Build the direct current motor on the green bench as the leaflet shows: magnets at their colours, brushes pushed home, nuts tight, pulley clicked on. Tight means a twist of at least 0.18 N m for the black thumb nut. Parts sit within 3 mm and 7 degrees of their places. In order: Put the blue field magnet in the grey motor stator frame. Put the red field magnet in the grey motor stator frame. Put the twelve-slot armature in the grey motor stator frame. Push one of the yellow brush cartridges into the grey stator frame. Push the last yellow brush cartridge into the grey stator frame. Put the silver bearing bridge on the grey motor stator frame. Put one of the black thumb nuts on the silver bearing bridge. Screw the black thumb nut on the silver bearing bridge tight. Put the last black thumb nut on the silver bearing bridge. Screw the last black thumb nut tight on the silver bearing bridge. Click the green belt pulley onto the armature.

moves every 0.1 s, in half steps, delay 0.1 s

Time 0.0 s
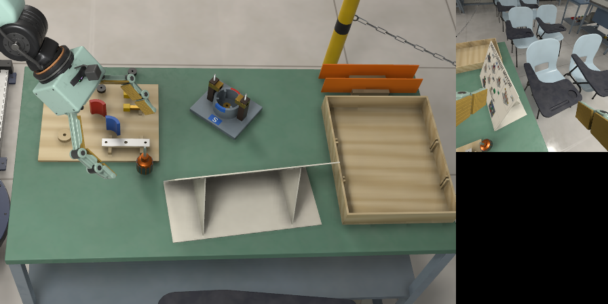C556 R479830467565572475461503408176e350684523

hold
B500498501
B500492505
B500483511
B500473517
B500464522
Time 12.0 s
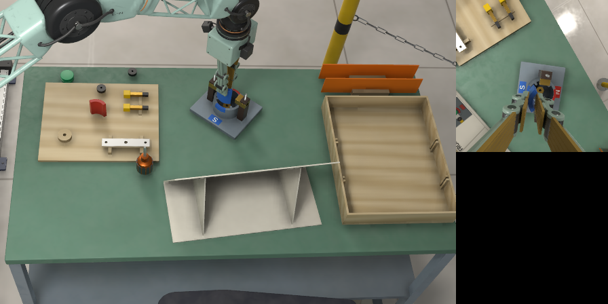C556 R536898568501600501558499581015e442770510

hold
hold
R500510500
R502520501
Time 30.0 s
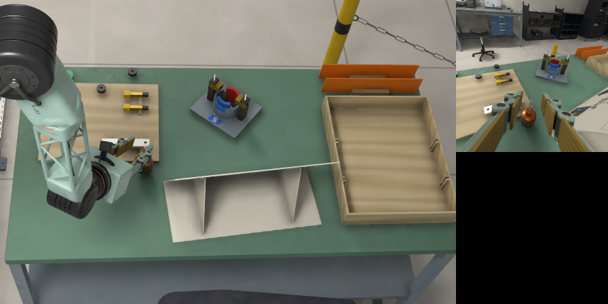C556 R478893506536556575590500457043e435729442

R503512505
R506528513
R511546523
R512552527
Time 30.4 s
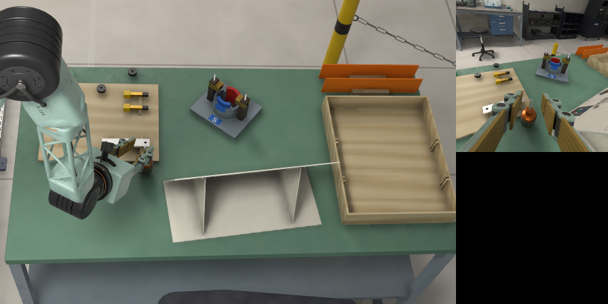C556 R479897507536556575590500457043e437731443

R511550525
R508542520
R506530513499502497500
R505524510
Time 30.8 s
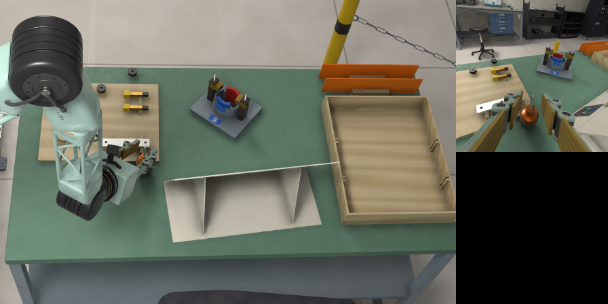C556 R481906512536556575590500457043e445741448

R502512507
hold
hold
hold
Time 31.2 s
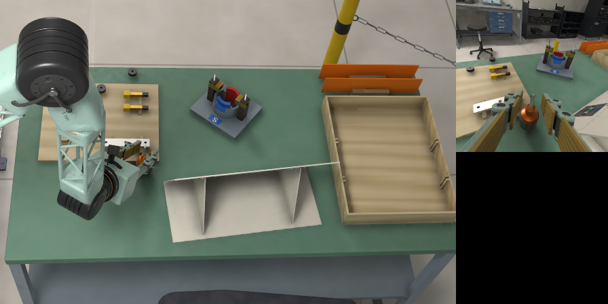C556 R482909513536556575590500456043e447744450

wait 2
R500500500500500500460
R500500500500500500460
R500500500500500500460
R500500500500500500469
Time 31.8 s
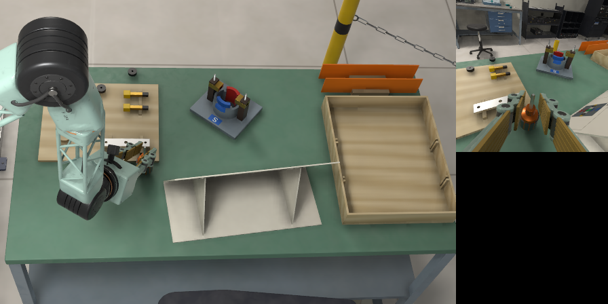C556 R482909513537556575590499456024e447744450

hold
hold
R501490498
R501470498
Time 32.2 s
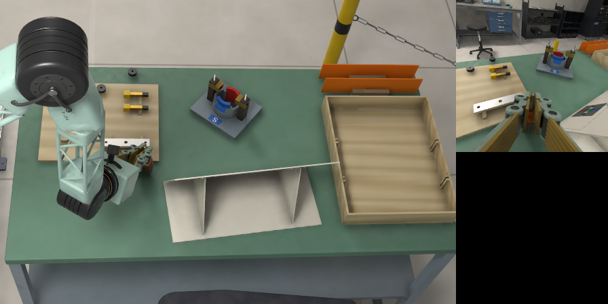C556 R482909513536556575590499456008e447744450

R500452500
R500446500
R500458500
R501476498
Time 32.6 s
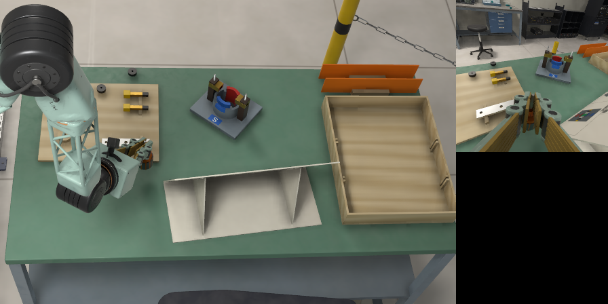C556 R482900513536557574590499456008e441736449

hold
R500498500
hold
hold
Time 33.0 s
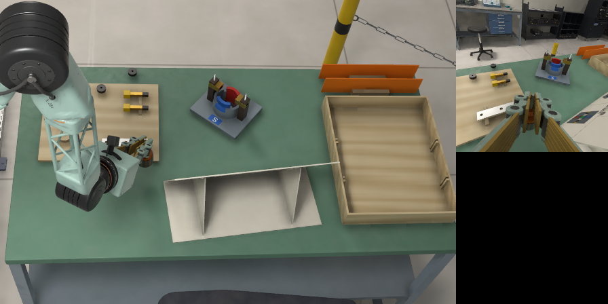C556 R482899513536556574590500456008e439734449

R515492513503498499500
R530486531503496499500
R550480552503494499500
R565472565503494497500
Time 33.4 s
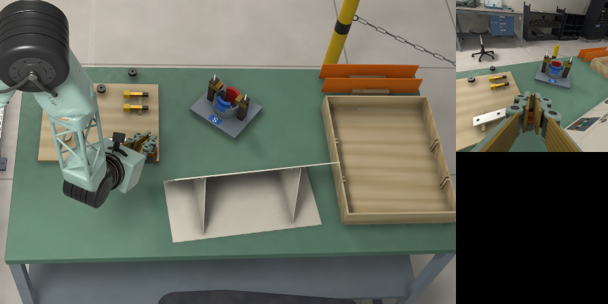C556 R486898517535555576591500459008e439734450

R573468572503494497500
R574466575503496497500
R574466575503498499500
R576466577503498499500
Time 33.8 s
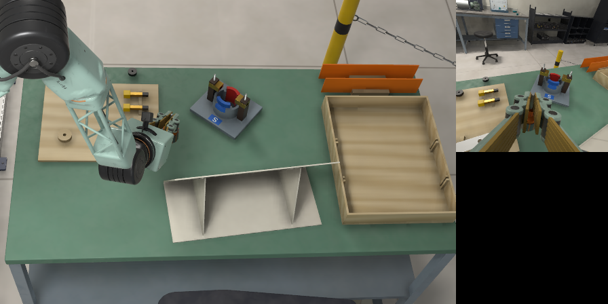C556 R501892532530554578593501464008e438734457

R576466577500498500500
R576468577
R576468577501502498500
R576470577501504498500
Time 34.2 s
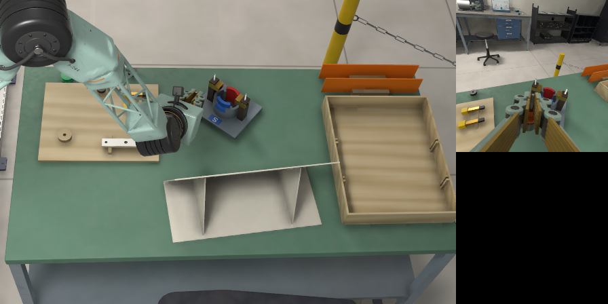C556 R516886548526556578594502467008e437736465

R576472577
R577474578501504496500
R576482577502504494500
R569494571
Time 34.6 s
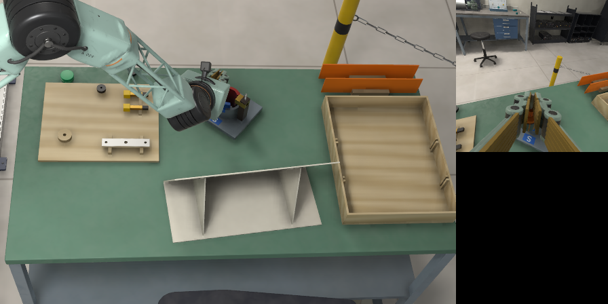C556 R530882562526558578594502467008e439740473

R546512547
R520526521504504495500
R503520503
hold
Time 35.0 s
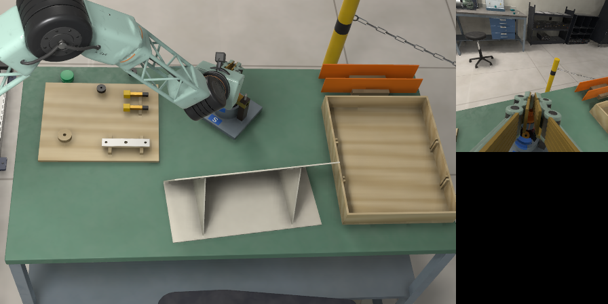C556 R540884572528556578594500466008e443748479

hold
R498498499
R500498500
hold
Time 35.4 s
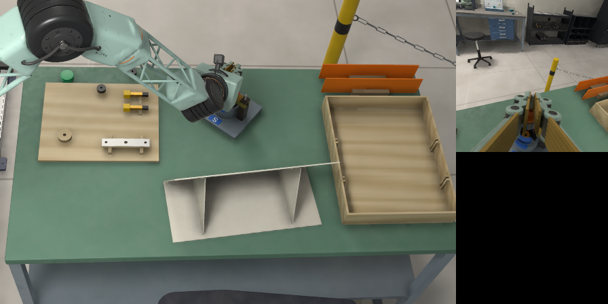C556 R540885572529556577594500465008e443749479

hold
R499514497500500500500
R499532497
R500544500500500500500
R500546500
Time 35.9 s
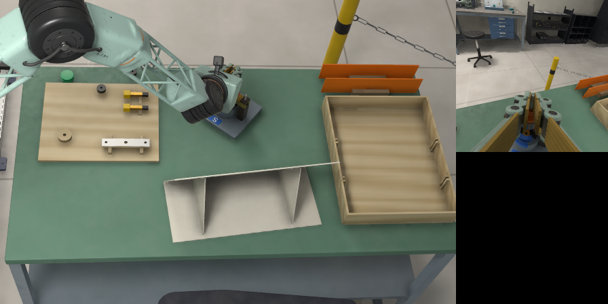C556 R540889572529557577594500465008e444750480

R499546497497500501500
R499546497
R499538497497502501500
R501532498498502499500
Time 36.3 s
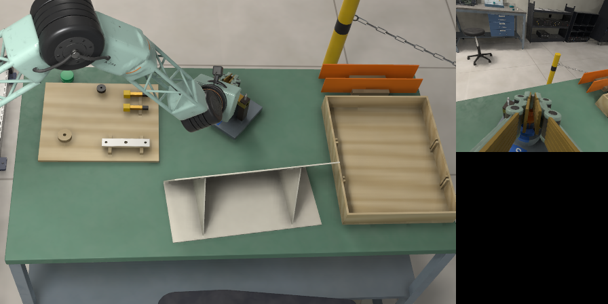C556 R540897572528557577594500466008e448757481

R498522499
R498516499
R498508499
R501502498
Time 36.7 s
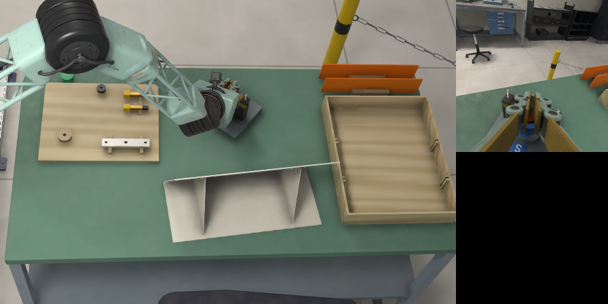C556 R540904572529558576594500465008e450760482

hold
hold
hold
R498502499
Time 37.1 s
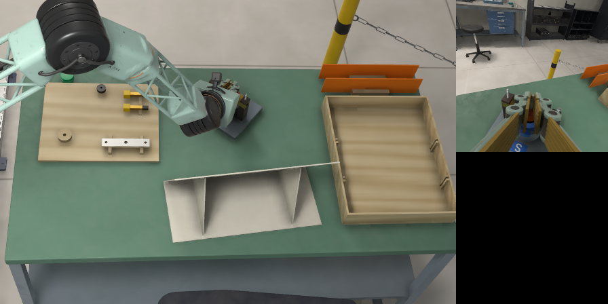C556 R540904571529558576594500465008e450761482

R500504500
hold
hold
hold
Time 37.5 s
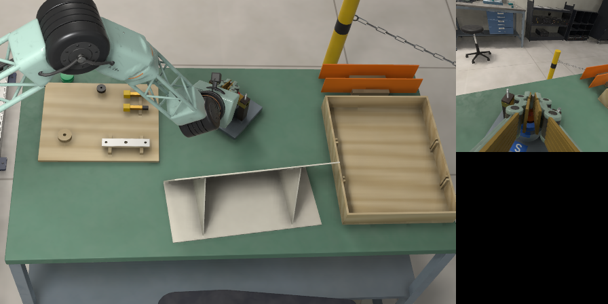C556 R540904571529558576594500465008e450761482

R500508500500500500529
hold
hold
hold
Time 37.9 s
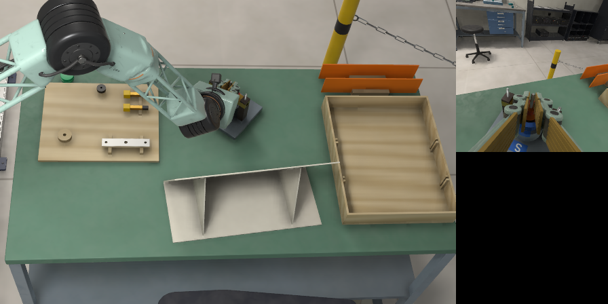C556 R540905572529558577594500465018e450761482

hold
hold
R497488497
R497470491
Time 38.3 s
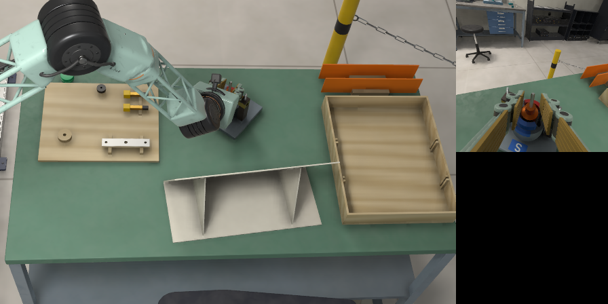C556 R540905572529558576594500465037e450762483

R494448485
R494436481
R471442486495486496500
R434462497490466492500
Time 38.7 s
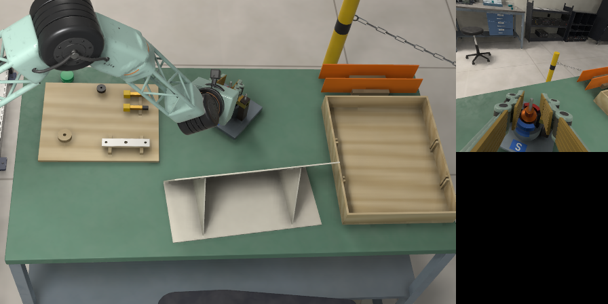C556 R539897569529557576593500464037e447754480

R406484511487446487500
R397502519484434484500
R397512519483428482500
R404516517483426482500
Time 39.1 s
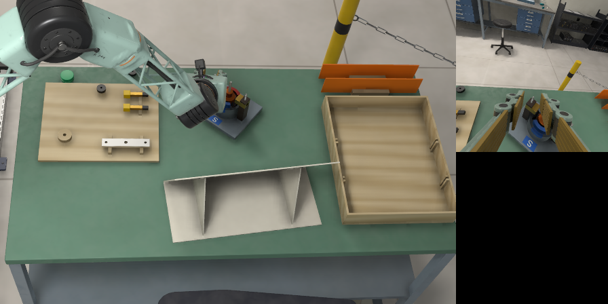C556 R523892570511562577599488495037e443748479

R411516515482426484500
R417518515480426483500
R420518514480426485500
R422520512478428484500
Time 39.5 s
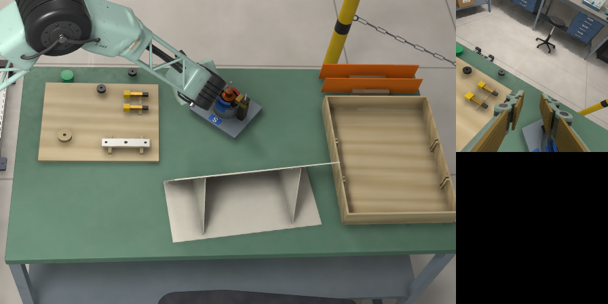C556 R505894573485572568587477544037e441749484

R424520513476430484500
R424520515476430484500
R424522513473432487500
R422526512472432489500
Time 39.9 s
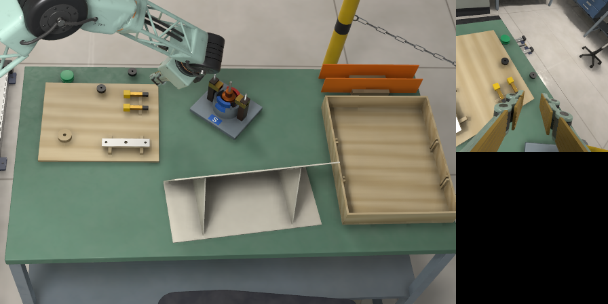C556 R489898576467584544552477582037e437751496

R419530516470434488500
R419536516470436490500
R430540513473448491500
R456544507482468496500
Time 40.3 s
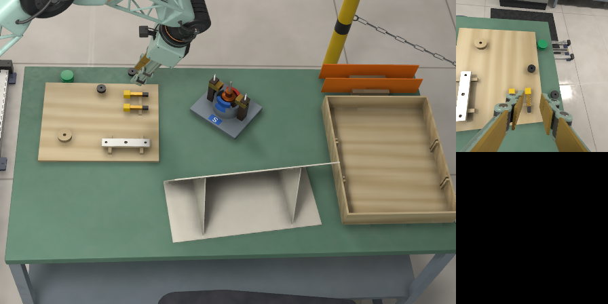C556 R473904578462592511509491599037e429755514

R477536501490484499500
R492522499
hold
hold
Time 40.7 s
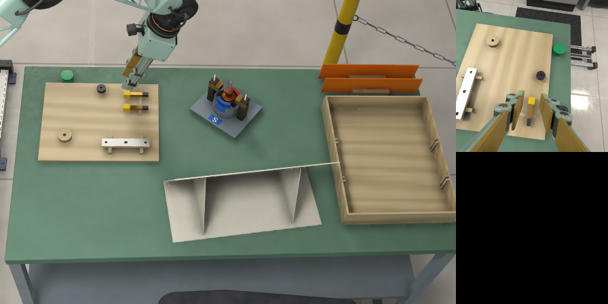C556 R467911579463593498494500600037e426759522

hold
hold
hold
R496520499
R490542499
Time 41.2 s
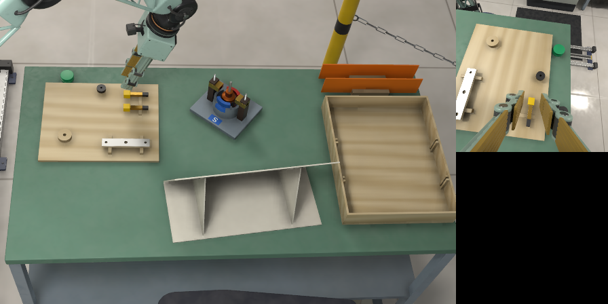C556 R467910579463593498494500600037e426759522

R485562499
R484564499
R487552500
R492536499
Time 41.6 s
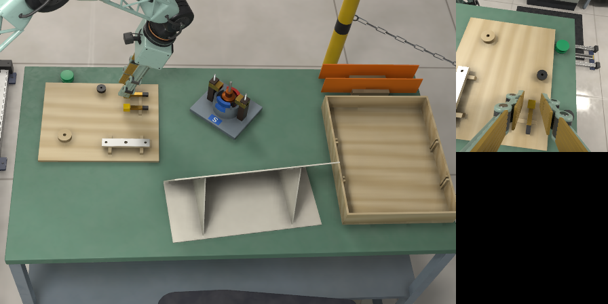C556 R464921579462593497493500600037e428765525

R496516499
hold
R500498500
hold
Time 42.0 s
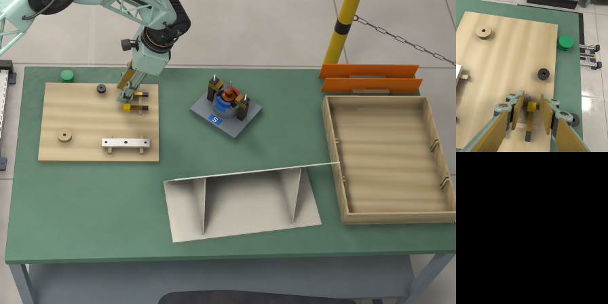C556 R463926579463593498494500600037e429767526

hold
hold
R500500500500500500471
hold
hold
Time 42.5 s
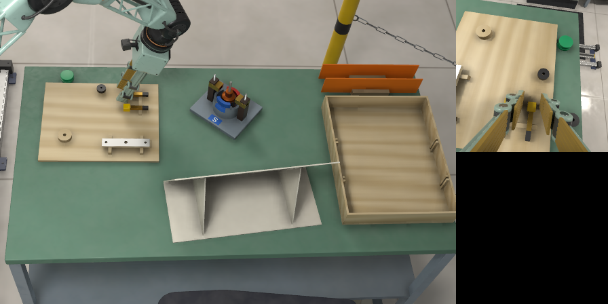C556 R463926579463593498494500600037e428767526

hold
hold
hold
R500498500
R500480500
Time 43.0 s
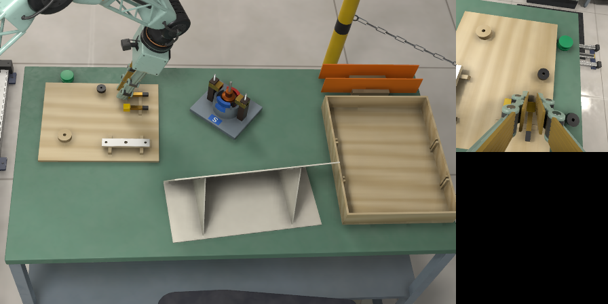C556 R463926579463593498494500600017e428767526

R500460500
R500450500
R500456500
R500472500
